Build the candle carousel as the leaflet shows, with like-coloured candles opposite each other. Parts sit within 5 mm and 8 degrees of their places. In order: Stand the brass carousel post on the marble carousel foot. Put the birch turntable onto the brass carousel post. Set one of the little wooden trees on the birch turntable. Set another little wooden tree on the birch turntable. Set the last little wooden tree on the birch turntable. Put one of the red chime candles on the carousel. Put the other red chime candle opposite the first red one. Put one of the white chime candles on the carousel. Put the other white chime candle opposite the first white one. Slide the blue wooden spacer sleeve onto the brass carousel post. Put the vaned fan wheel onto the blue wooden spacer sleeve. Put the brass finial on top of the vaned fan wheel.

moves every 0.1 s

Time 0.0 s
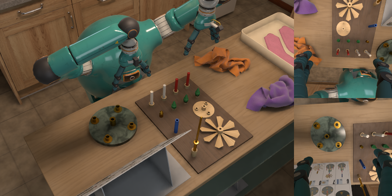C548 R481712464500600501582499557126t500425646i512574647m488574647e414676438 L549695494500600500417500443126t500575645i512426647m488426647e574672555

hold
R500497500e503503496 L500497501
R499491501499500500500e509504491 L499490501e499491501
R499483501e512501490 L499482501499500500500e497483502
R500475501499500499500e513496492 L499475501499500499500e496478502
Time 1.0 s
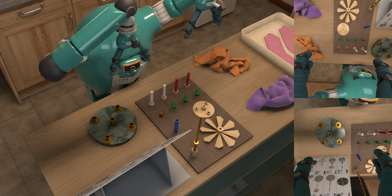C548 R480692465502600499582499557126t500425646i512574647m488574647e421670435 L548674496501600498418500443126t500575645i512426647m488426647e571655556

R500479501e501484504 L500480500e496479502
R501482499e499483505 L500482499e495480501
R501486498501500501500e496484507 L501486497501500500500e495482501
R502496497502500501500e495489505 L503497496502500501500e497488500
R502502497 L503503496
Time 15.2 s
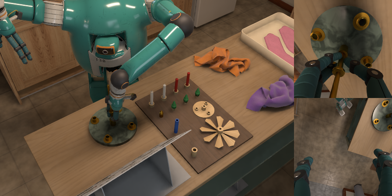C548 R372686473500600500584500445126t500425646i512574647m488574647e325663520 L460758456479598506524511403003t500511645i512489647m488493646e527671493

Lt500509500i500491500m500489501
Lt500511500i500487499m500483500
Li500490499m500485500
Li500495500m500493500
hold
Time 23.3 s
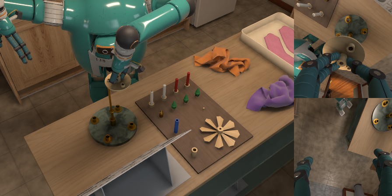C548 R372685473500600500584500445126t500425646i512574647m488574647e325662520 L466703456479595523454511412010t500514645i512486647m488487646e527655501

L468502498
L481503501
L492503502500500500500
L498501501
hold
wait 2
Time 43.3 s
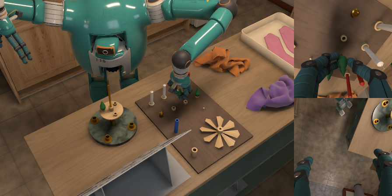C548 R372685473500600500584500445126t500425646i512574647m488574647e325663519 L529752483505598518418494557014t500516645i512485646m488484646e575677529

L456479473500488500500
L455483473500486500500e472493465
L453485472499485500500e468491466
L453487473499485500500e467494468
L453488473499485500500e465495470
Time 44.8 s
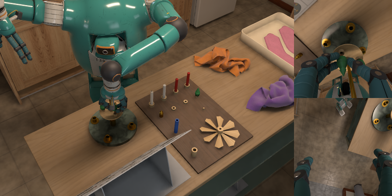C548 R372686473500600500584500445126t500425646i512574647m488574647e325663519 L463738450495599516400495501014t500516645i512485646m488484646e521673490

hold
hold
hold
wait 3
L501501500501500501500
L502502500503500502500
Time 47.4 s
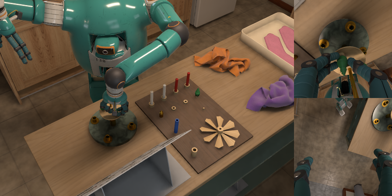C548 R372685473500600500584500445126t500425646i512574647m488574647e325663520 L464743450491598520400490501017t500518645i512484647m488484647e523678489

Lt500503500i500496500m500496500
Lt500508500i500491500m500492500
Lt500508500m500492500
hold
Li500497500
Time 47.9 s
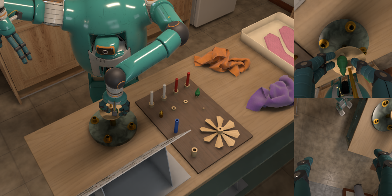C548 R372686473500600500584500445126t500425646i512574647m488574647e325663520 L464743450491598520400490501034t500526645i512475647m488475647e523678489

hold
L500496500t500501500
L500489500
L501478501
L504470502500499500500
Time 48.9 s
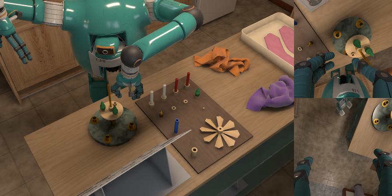C548 R372686473501600500584500445126t500425646i512574647m488574647e325663520 L479724455488598517401490487037t500528645i512474647m488474647e535667497

L549502520501485499500
L549508521501485500500
L548511522500484500500
L547513522500483499500e540502535
L546515523501483499500e536502537
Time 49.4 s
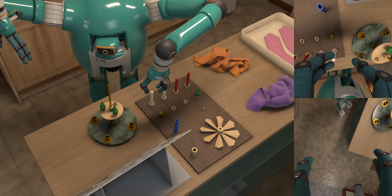C548 R372686473501600500584500445126t500425646i512574647m488574647e325663519 L505729467484598513410491458037t500528645i512474647m488474647e560667514

L545516524501482499500e534503540
L544517524500482499500
L544518524500483499500
L544520526501483499500
L542520526501484499500
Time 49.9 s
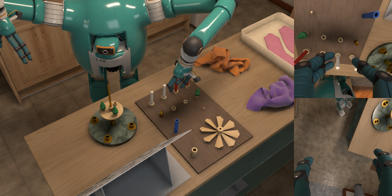C548 R372686473501600500584500445126t500425646i512574647m488574647e325663520 L529739481482598508428493431037t500528645i512474647m488474647e577671537

L541521526500485499500
L540522526500486499500
L540523528500487500500
L536523526500489500500
L532522524500492499500
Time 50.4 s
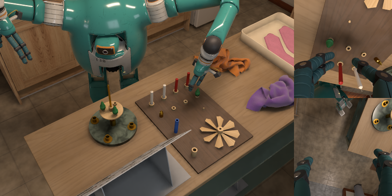C548 R372685473501600500584500445126t500425646i512574647m488574647e325663520 L549751495481598503447493416037t500528645i512474647m488474647e584676560

L524520519501495499500
L516516512
L508511506500499500500
hold
hold
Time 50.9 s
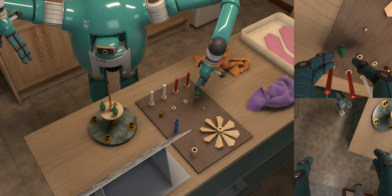C548 R372685473500600500584500445126t500425646i512574647m488574647e325663520 L555757500481598503450493414037t500528645i512474647m488474647e585678567

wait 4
L499500500
hold
hold
hold
L500508500t500499500i500501500m500501500
L499516499t500496499i500503499m500504499
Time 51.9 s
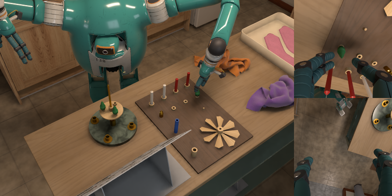C548 R372685473500600500584500445126t500425646i512574647m488574647e325663520 L555758500482598503449493414037t500528645i512474647m488474647e585678566

L499521499t500497500i500503500m500504500
L500521499t500498500i500502500
L500517500t500495499i500505499m500505499
L500512500t500499500i500501500m500502500
L500506500t500495499i500504499m500504499
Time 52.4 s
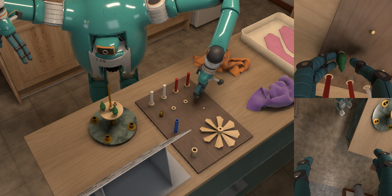C548 R372685473500600500584500445126t500425646i512574647m488574647e325663520 L555768500481598503449493414026t500522645i512479646m488479646e585679562

Lt500501501i500499501m500498501
hold
hold
Lt500497500i500504500m500505500
Lt500495500i500505500
Li500505500m500506500
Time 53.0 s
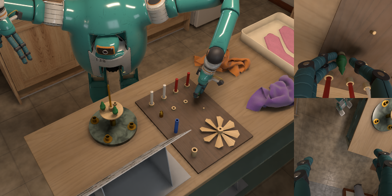C548 R372685473500600500584500445126t500425646i512574647m488574647e325663520 L555768500481598503449493414022t500520645i512481647m488481647e585679562

Lt500495500i500505500m500506500
Lt500495500i500505500m500506500
Lt500499500i500501500m500502500
Lt500496498i500503498m500504498
Lt500492496i500506497m500507496
L500499500t500489495i500508497m500509496
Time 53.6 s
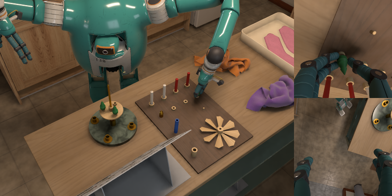C548 R372686473500600500584500445126t500425646i512574647m488574647e325663520 L555768500482598503449493414015t500517645i512484646m488485647e585679562

L500493500t500490496
L498485499i500508497
L492481495500499500500
L483480489500497500500
L470478482500493499500
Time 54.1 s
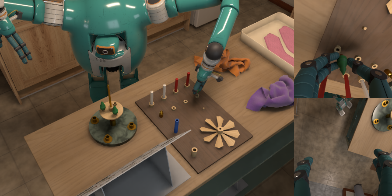C548 R372685473500600500584500445126t500425646i512574647m488574647e325663520 L551760497482598502451493413014t500516645i512484646m488485646e585678562

L461478478501489499500e495492472
L456479477501486500500
L453479477500483500500
L451481479500481500500
L451482480500480500500
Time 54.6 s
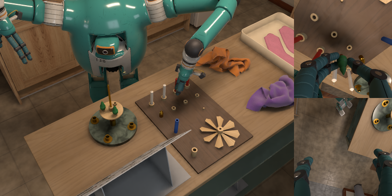C548 R372685473500600500584500445126t500425646i512574647m488574647e325663519 L528749485483598498476494403014t500516645i512484646m488485646e580674545

L450483481500480500500e481487462
L449484482501479500500e476483460
L449485483501479500500
L449485484500479500500
L449488486500479500500
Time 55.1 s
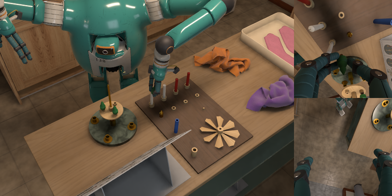C548 R372685473500600500584500445126t500425646i512574647m488574647e325663519 L501741475485599493514495401014t500516645i512484646m488485646e567666523

L448488486500480500500
L447490486500482500500e456484467
L447492486500484500500e452484470
L450496486500487500500
L457501488500490500500
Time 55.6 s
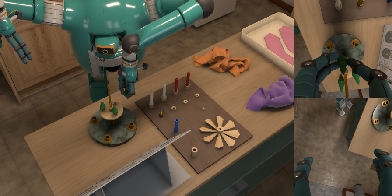C548 R372686473500600500584500445126t500425646i512574647m488574647e325662520 L473736467489599489544495410014t500516645i512484646m488485646e543659506

L469502489500494501500
L480504492
L491503496
L497501499499500500500
L500500500
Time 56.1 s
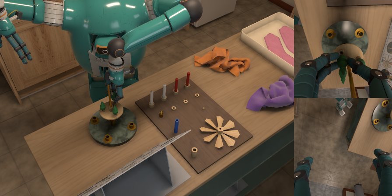C548 R372685473500600500584500445126t500425646i512574647m488574647e325662520 L463737464489599488549495413014t500516645i512484646m488485646e534659501

hold
hold
hold
L500502500497500500500
L500505501495500499500
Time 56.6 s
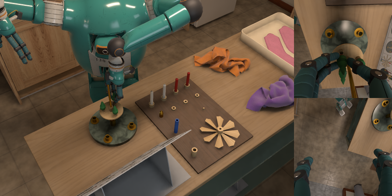C548 R372686473500600500584500445126t500425646i512574647m488574647e325662520 L463738464489598485549492413014t500516645i512484646m488485646e534659501

L500506501
L500506501
L500505500
L500505500
L500506500
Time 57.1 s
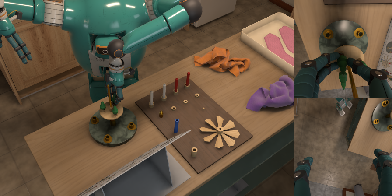C548 R372686473500600500584500445126t500425646i512574647m488574647e325662520 L463741464490598484549491413014t500516645i512484646m488485646e534659500

L500506500
L500504500
L500502500
hold
hold
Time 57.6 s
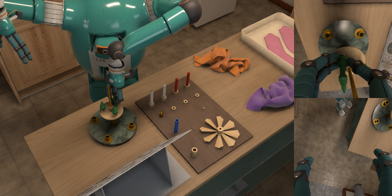C548 R372685473500600500584500445126t500425646i512574647m488574647e325662520 L463743464490598484549491413014t500516645i512484646m488485646e533660500

hold
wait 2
Lt500494498i500505498m500506498
Lt500499500i500501500m500501500
Lt500501500i500499500m500499500
Lt500502500i500498500m500498500
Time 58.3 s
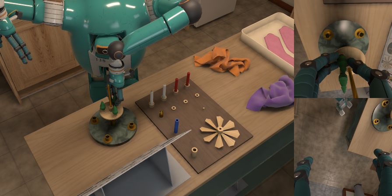C548 R372685473500600500584500445126t500425646i512574647m488574647e325662520 L463743464490598484549491413017t500518645i512483646m488484647e533660500

Lt500503500i500496500m500496500
Lt500505500i500494500m500493500
Lt500508500i500492500m500490500
Lt500507500
Lm500496500
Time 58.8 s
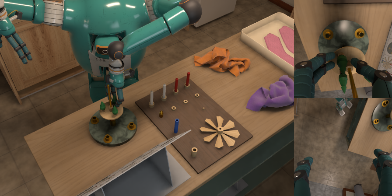C548 R372686473500600500584500445126t500425646i512574647m488574647e325662520 L463743464490598484549491413034t500526645i512475646m488474647e533660500

hold
L500498500
L500491500
L501485501
L504483503
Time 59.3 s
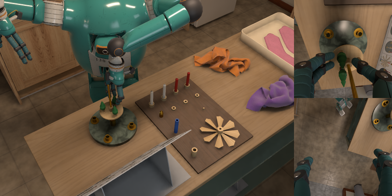C548 R372685473500600500584500445126t500425646i512574647m488574647e325662520 L463738464490598484549491413036t500527645i512474646m488474647e534659501

L510485507
L522489514501498500500
L534494520503497499500
L542497524504496499500e534496524
L544500526505495499500e536499527
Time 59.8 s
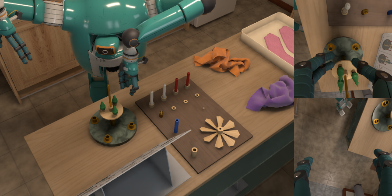C548 R372686473500600500584500445126t500425646i512574647m488574647e325662520 L479734474492599487553493415036t500527645i512474646m488474647e547656510

L544502526506495499500e536504528
L545503526507494499500e536506532
L545505526507494499500e534508532
L546506526507494499500e533510535
L546504526507494500500
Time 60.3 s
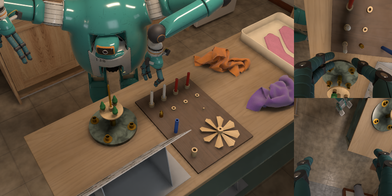C548 R372685473501600500584499445126t500425646i512574647m488574647e325662520 L503736488493600498562502421036t500527645i512474646m488474647e566659528

L544508526507494500500
L545508526506494499500
L543509525505495499500
L539511523504496500500
L532512519503497500500
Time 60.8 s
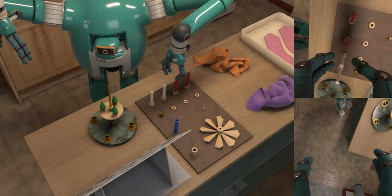C548 R372685473501600500584499445126t500425646i512574647m488574647e325663520 L526741502492600506569510428036t500527645i512474646m488474647e580669550

L522511513
L512510507501500499500
L504506502501500499500
hold
hold
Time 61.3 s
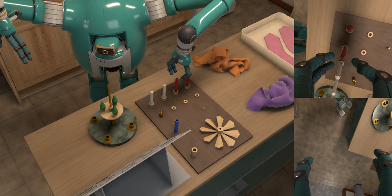C548 R372686473500600500584500445126t500425646i512574647m488574647e325663519 L530745505493599508570510429036t500527645i512474646m488474647e582672556

hold
L500507499t500495500i500505500m500506499
L501515498499500501500t500490500i500510500
L501519498i500506500m500505500
L500518499t500496500i500505500m500504500
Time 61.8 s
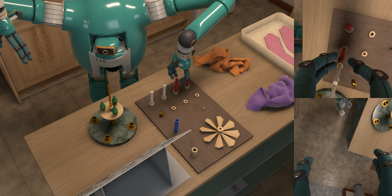C548 R372686473500600500584500445126t500425646i512574647m488574647e325663519 L530751504492599507569510429021t500518645i512481646m488479646e582673555

L500515500500500500500t500498500i500503500m500504500
L500511500t500501500i500500501m500500501
Lt500496499i500502499m500502499
Lt500499500i500501500m500503500
L500500500t500497499i500503499m500503499
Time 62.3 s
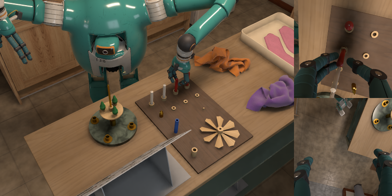C548 R372685473500600500584500445126t500425646i512574647m488574647e325663519 L530754504492599507569511429016t500516645i512483646m488483646e582674553

Lt500495498i500505499m500505499
Lt500500501i500501500m500501500
Lt500500502i500502501m500501501
Lt500499502i500503501m500503501
Lt500496500
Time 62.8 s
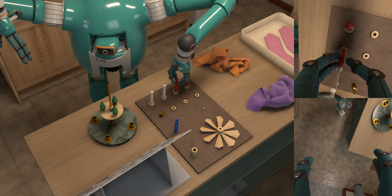C548 R372685473500600500584500445126t500425646i512574647m488574647e325663519 L530755504492599507569511429010t500514646i512487647m488486647e582674553

Lt500494500i500505500m500505500
Lt500494500i500505500m500505500
Lt500497500i500506500m500505500
Lt500501500i500506500m500500499
Lt500495498i500503498m500503498
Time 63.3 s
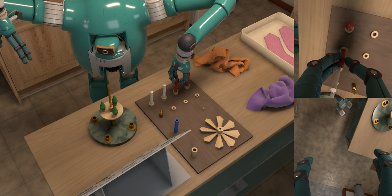C548 R372685473500600500584500445126t500425646i512574647m488574647e325663519 L530754504492599507569511429004t500512646i512492648m488489647e582674553

Lt500491496i500503497m500505497
L500499500t500490495i500503497m500506498
L500492500t500493497m500505498
L500484499i500505498
L499479496
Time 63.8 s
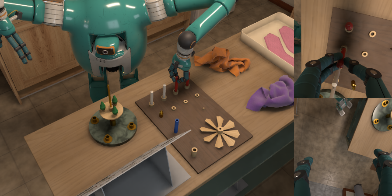C548 R372685473500600500584500445126t500425646i512574647m488574647e325663519 L530750504492599507570510429002t500509645i512491646m488489646e582673554

L496477491m500506498e496491495
L491478479500499500500t500493497e491486481
L485481467500497500500
L479485459501496500500
L476489455500496500500
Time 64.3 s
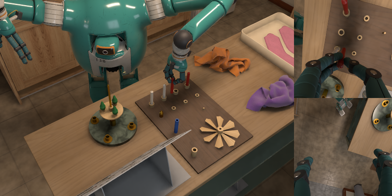C548 R372686473500600500584500445126t500425646i512574647m488574647e325663519 L523740489492599508572511432001t500509645i512491646m488490646e577667542

L473493455500496500500i500506498
L471495456500495500500t500492497
L470496458500494500500m500507498
L468497458499494501500e468495462
L466499460499494501500t500492496
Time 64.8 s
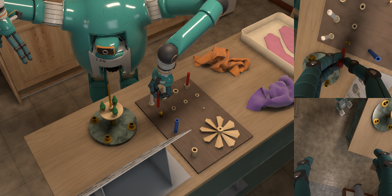C548 R372685473500600500584500445126t500425646i512574647m488574647e325663519 L507737465491599507579511439001t500509645i512492647m488490647e561663518

L465500461500494500500m500507497
L464502463500494500500
L462501464499494501500
L460501466499494501500
L459502468500495500500
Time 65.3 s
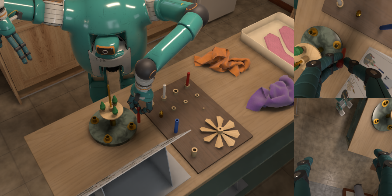C548 R372685473500600500584500445126t500425646i512574647m488574647e325662520 L487738445490599507585512449001t500509645i512492647m488490646e541666500

L456503470500495500500
L455505472499495500500
L455506477499496500500
L455507483499496500500
L460508491
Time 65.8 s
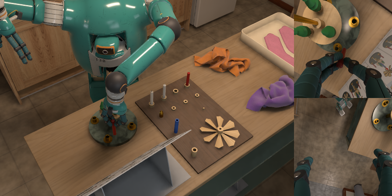C548 R372686473500600500584500445126t500425646i512574647m488574647e325662520 L463741433490599506589512456001t500509645i512492647m488490646e515673489

L469509500499498500500
L482508507
L492507509
L499503506500500501500
L500501503
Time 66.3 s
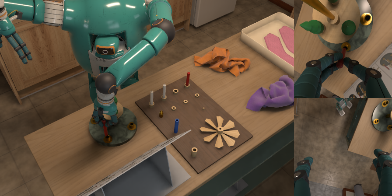C548 R372685473500600500584500445126t500425646i512574647m488574647e325662520 L456745436489599505589512457001t500509645i512492647m488490646e510675489

hold
hold
L502503500499500500500
L504505501498500500500e505495501
L503507501
